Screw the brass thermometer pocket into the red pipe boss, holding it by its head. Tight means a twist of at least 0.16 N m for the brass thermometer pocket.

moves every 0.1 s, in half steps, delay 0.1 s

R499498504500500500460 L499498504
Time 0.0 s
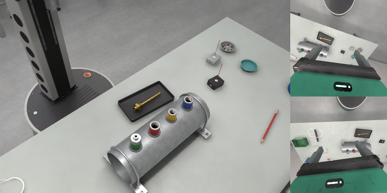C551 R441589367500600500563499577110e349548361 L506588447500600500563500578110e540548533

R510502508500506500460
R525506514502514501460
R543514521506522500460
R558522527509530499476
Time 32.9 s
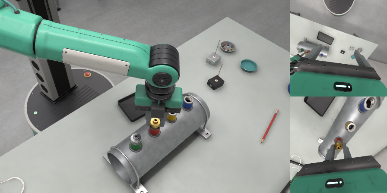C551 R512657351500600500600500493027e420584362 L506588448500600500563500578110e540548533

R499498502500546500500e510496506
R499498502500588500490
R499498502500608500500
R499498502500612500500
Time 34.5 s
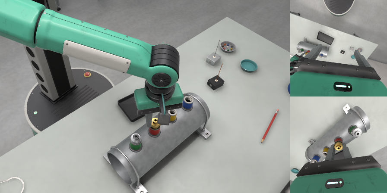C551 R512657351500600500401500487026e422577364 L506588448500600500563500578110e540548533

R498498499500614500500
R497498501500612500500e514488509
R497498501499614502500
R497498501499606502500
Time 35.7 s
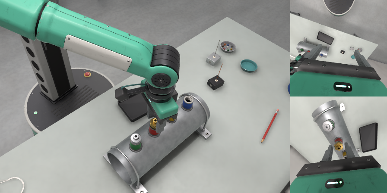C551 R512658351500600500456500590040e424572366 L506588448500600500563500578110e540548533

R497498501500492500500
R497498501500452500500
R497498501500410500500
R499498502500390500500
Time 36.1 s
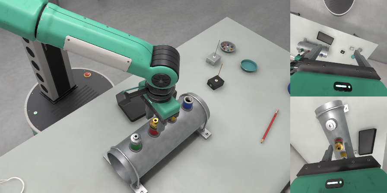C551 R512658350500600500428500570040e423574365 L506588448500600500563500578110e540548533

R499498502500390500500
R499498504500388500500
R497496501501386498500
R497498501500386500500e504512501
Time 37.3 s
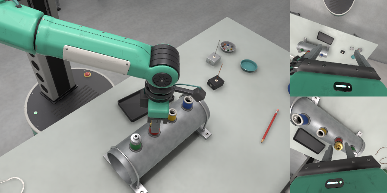C551 R512658351500600500516500401040e421581363 L506588448500600500563500578110e540548533

R499496502500388500500
R497498501500388500500
R497498501500388500500
R497498501500386500500
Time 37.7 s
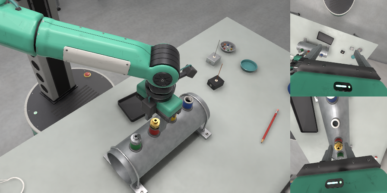C551 R512658351500600500584500445040e420583362 L506588448500600500563500578110e540548533

R497498501500394500500
R499498502502432501500
hold
hold
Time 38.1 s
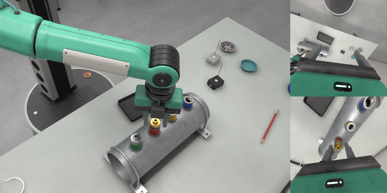C551 R512658350500600500600500493040e420585362 L506588448500600500563500578110e540548533

R497498503498500499480
hold
hold
hold
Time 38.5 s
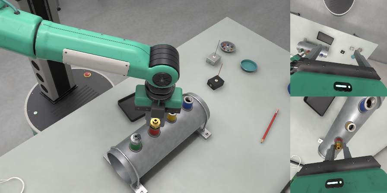C551 R512658350500600500600500494027e420585362 L506588448500600500563500578110e540548533

R499498502500508500500e510498506
R499498502500548500490e512496507
R499498502500590500500
R499498502500608500500
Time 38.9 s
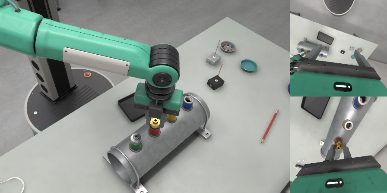C551 R512658350500600500592500461026e420583362 L506588448500600500563500578110e540548533

R499498502500612500500
R499498502500612500500
R499498502500612500500e512494507
R499498502498612499500
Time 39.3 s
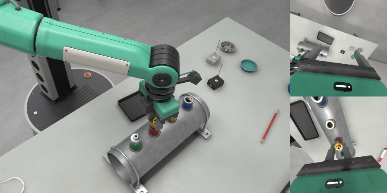C551 R512658351500600500533500406026e421582363 L506588448500600500563500578110e540548533

R499498502498614499500
R499498502498612499500
R499498502498612499500
R500498500498612499500e512488509
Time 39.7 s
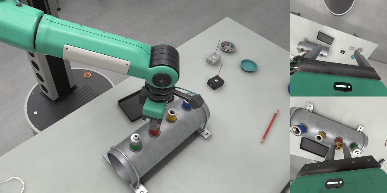C551 R512658351500600500461500408026e421581363 L506588448500600500563500578110e540548533

R500498500498612499500
R500498500498612499500
R500498500497614501500
R498498499497612501500
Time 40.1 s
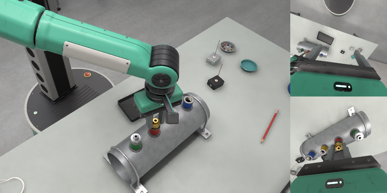C551 R512658351500600500403500477026e422577364 L506588448500600500563500578110e540548533

R498498499498612499500
R498498499498614499500
R498498499499612502500e515488512
R497498501499614502500
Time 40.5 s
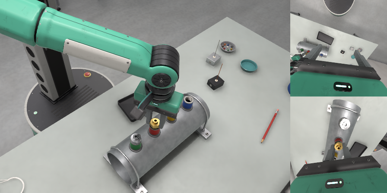C551 R512658351500600500418500557026e423575365 L506588448500600500563500578110e540548533

R497498501497606501500
R497498501499566502500
hold
R497498501500504500500
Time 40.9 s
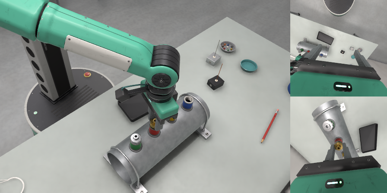C551 R512658351500600500456500590026e424573366 L506588448500600500563500578110e540548533

hold
hold
R497498501500500500514
hold
hold
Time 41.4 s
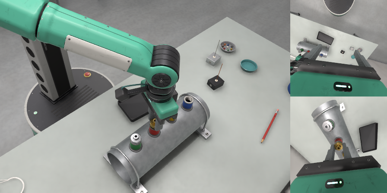C551 R512658351500600500456500590040e424573366 L506588448500600500563500578110e540548533

hold
R497498501500492500500
R497498501500452500500
R499498502500410500500
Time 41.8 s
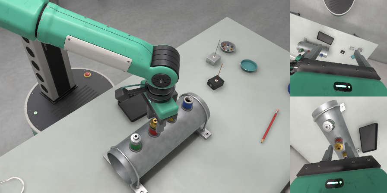C551 R512658350500600500451500587040e424573366 L506588448500600500563500578110e540548533

R499498502500392500500
R497498503500388500500
R497498501500388500500
R499498502500386500500
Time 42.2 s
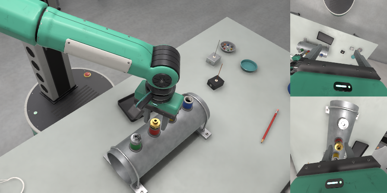C551 R512658351500600500403500526040e423577364 L506588448500600500563500578110e540548533

R497498501500386500500e502512501
R497498501501386498500
R499496502501388498500
R499498504500386500500
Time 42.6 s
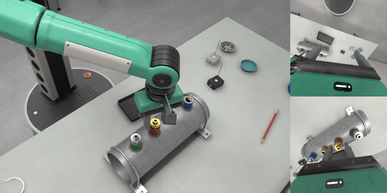C551 R512658350500600500416500445040e422579364 L506588448500600500563500578110e540548533

R499498502500388500500
R497498501500390500500
R497498501500388500500
R497498501500386500500e507508503
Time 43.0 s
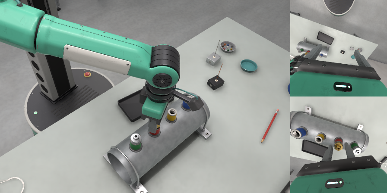C551 R512658350500600500484500401040e421581363 L506588448500600500563500578110e540548533

R497498501500388500500
R499496504500388500500
R499498504500388500500
R497498501500386500500
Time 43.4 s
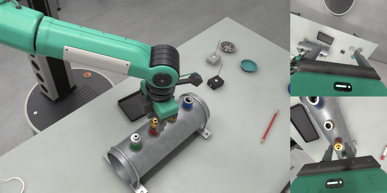C551 R512658351500600499563500423040e421583363 L506588448500600500563500578110e540548533

R497498501502388501500
R497498501502394501500
R499498502500434500500
hold
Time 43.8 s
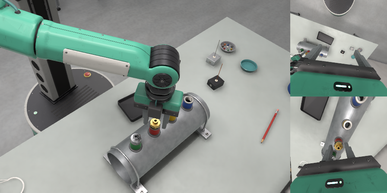C551 R512658351500600500599500483040e420584362 L506588448500600500563500578110e540548533

R499498502500496500500
R497498501500500500480
hold
hold
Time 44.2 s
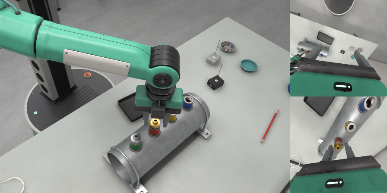C551 R512658350500600500600500493028e420585362 L506588448500600500563500578110e540548533

hold
R499498502500508500500
R499498502500546500500e506494507
R499498502498588499490
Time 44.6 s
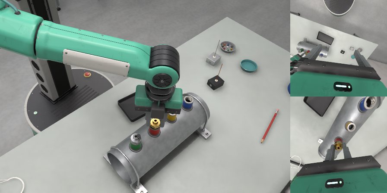C551 R512658350500600500600500491026e420585362 L506588448500600500563500578110e540548533

R499498502498608499500
R499498502500612500500
R499498502500614500500
R499498502498614499500
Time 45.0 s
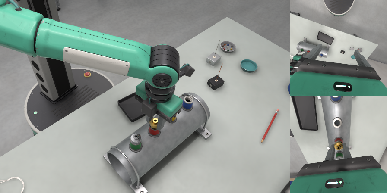C551 R511658350500600500569500427027e421583363 L506588448500600500563500578110e540549533

R499498502498614499500e509494505
R499498502498612499500
R499498502498612499500
R500498500498612499500e512492507
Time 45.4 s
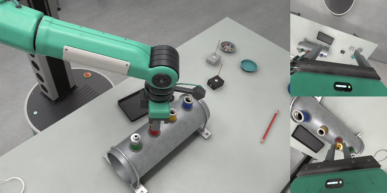C551 R511658351500600500481500402026e421581363 L506588448500600500563500578110e540548533

R500498500498612499500
R500498500497612501500
R500498500497614501500
R500498500497614501500
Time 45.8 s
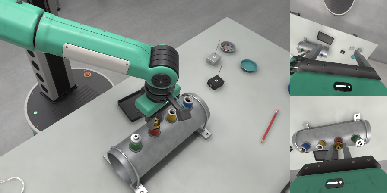C551 R512658351500600500415500448026e422579364 L506588448500600500563500578110e540548533

R498498499498612499500e514490508
R498498499498612499500
R498498499497614501500
R498498499497612501500
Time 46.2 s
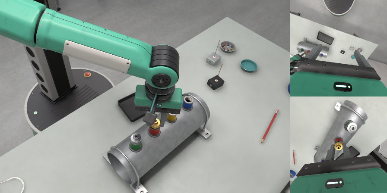C551 R512658351500600500402500519026e422576364 L506588448500600500563500578110e540548533

R498498499499614502500
R498498499500604500500
R497498501500566500500
hold
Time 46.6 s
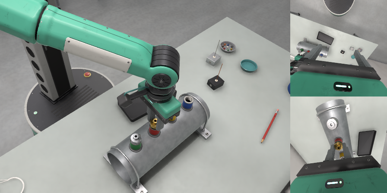C551 R512658351500600500446500584026e423574365 L506588448500600500563500578110e540548533

R496498500499504502500
hold
hold
R497498501500500500514
hold
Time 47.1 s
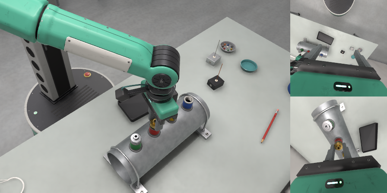C551 R512658351500600500456500590026e423574365 L506588448500600500563500578110e540548533

hold
hold
hold
hold
R497498501500492500500
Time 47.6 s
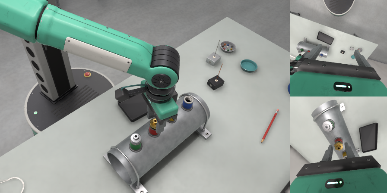C551 R512658350500600500456500590040e423574365 L506588447500600500563500578110e540548533

R497498501500454500500e507508503
R497498501500412500500
R499498504500390500500
R499498504500388500500
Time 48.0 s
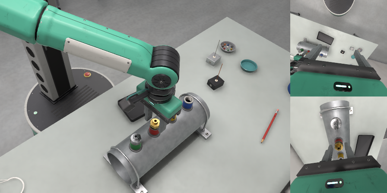C551 R512658351500600500416500554040e423575365 L506588448500600500563500578110e540548533

R497498501500388500500
R497498501500386500500
R497498501500388500500e504512501
R499498502501388498500
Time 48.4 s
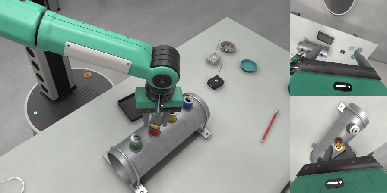C551 R512658351499600500401499484040e422578364 L506588448500600500563500578110e540548533

R499496502501388498500
R497498501500386500500
R497498501500388500500
R499498504500388500500
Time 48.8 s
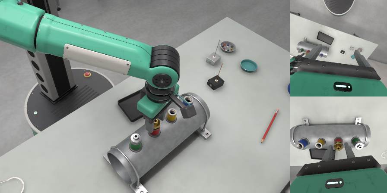C551 R512658350500600500455500411040e421580363 L506588448500600500563500578110e540549533

R499498502500386500500
R499498502500388500500e507510503
R497498501500388500500
R497496501500388500500
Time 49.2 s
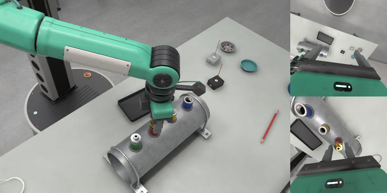C551 R512658351500600500526500404040e421582363 L506588447500600500563500578110e540548533

R497498501502388501500
R497498501502388501500
R499498502500386500500
R499498502500394500500e505508504
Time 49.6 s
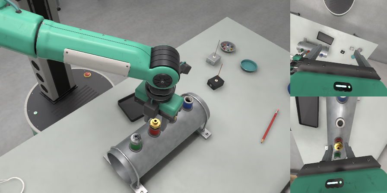C551 R512658350500600500589500455040e421584362 L506588448500600500563500578110e540548533

R497498503500434500500
hold
hold
R499498502500500500480
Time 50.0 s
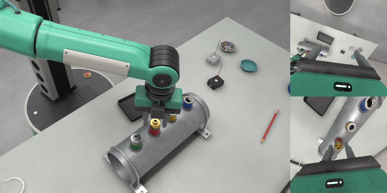C551 R512658350500600500600500493040e420584362 L506588448500600500563500578110e540549533

hold
hold
hold
R499498502500508500500
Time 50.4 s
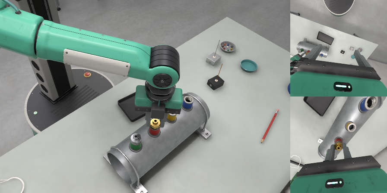C551 R512658350500600500600500494027e420585362 L506588448500600500563500578110e540549533

R499498502500548500500
R499498502500590500490
R499498502500610500500e506492507
R499498502498612499500
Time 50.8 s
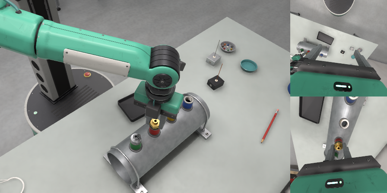C551 R512658350500600500587500451026e421584362 L506588448500600500563500578110e540549533

R499498502498612499500
R499498502498612499500
R499498502498614499500
R499498502498612499500
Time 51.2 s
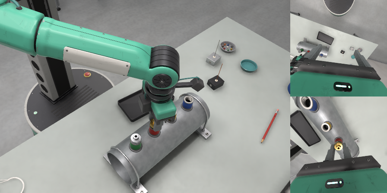C551 R512658351500600500522500403026e421582363 L506588448500600500563500578110e540549533

R499498502498612499500
R500498500498612499500e512492507
R500498500498612499500
R500498500497614501500
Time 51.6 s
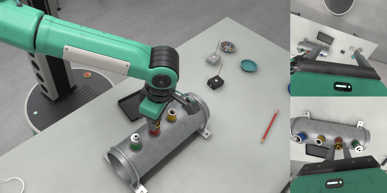C551 R512658351500600501434501424026e421580363 L506588448500600500563500578110e540548533

R500498500497612501500
R500498500497612501500e514492509
R498498499497614501500
R498498499497612501500
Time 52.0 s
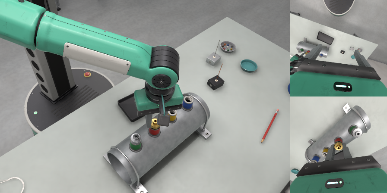C551 R512658351500600501400500498026e422578364 L506588448500600500563500578110e540549533

R498498499497612501500
R498498499497612501500e513486511
R498498499497612501500
R497498501499606502500
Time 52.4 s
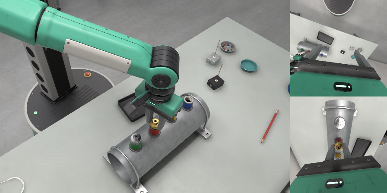C551 R512658351500600500432500573026e423574365 L506588448500600500563500578110e540548533

R497498501500566500500
hold
R497498501499504502500
hold
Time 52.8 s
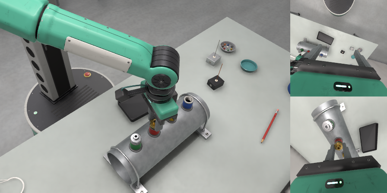C551 R512658351500600500456500590026e424573366 L506588448500600500563500578110e540548533

hold
R497498501500500500514
hold
hold
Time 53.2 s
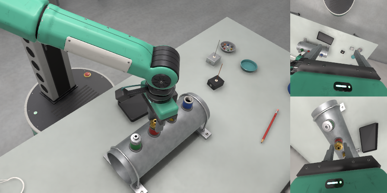C551 R512658350500600500456500590040e424574366 L506588448500600500563500578110e540548533

hold
R497498501500492500500
R497498501500454500500
R497498501500412500500
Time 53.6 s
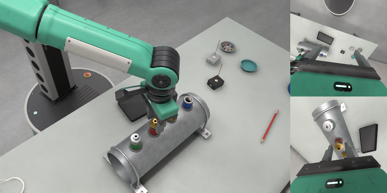C551 R512658350500600500450500587040e424574366 L506588448500600500563500578110e540548533

R497498501500392500500
R499498502500386500500
R499498502500388500500
R497498501500388500500
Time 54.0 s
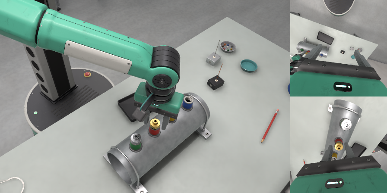C551 R512658350500600500401500515040e423577364 L506588448500600500563500578110e540548533

R497498503501388498500e503512499
R497498501501386498500
R499496502500388500500
R499496502500388500500
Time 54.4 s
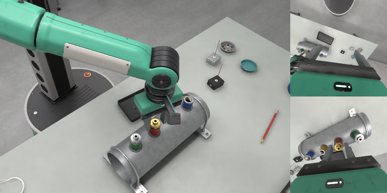C551 R512658350500600500417500445040e422579364 L506588448500600500563500578110e540548533

R499498502500388500500
R497500503500386500500
R497498503500388500500
R497496501500386500500e506508502
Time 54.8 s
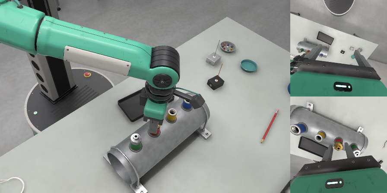C551 R512658351500600500485500401040e421581363 L506588448500600500563500578110e540548533

R497498501500388500500
R499498502500388500500
R499498502502388501500
R497498501502386501500
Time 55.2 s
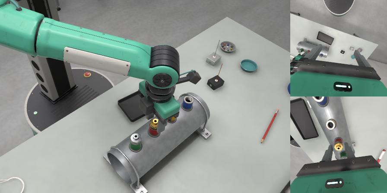C551 R512658351500600500571500429040e421583363 L506588448500600500563500578110e540548533

R497498501500388500500
R497498501500396500500
R499498502500434500500
R499498502500476500500
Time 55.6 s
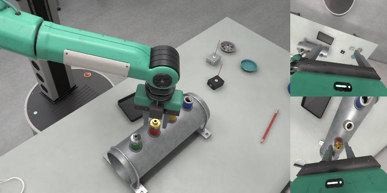C551 R512658350500600500599500489040e420585362 L506588448500600500563500578110e540548533

hold
R497498503500500500480
hold
hold
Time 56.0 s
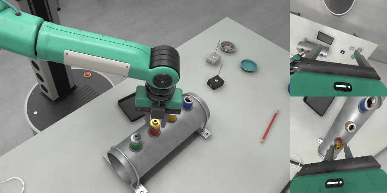C551 R512658351500600500600500494027e420585362 L506588448500600500563500578110e540548533

hold
R499498502500508500500e510498506
R499498502500546500500e506494507
R499498502498588499490
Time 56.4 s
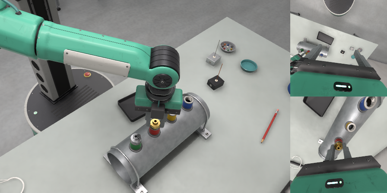C551 R512658351500600500598500479026e421584362 L506588448500600500563500578110e540548533

R499498502498608499500
R499498502498612499500
R499498502498612499500
R499498502498612499500e510494506
